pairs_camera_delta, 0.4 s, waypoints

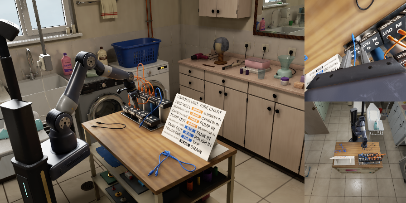R -109 29 1956, 25 86 45, -32 -37 87, 28. Base. Camera 935, -6 -92 -37

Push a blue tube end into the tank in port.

position x=+11 y=+93 z=+36 rotation rx=-1.2 ry=+4.7 rz=+2.3
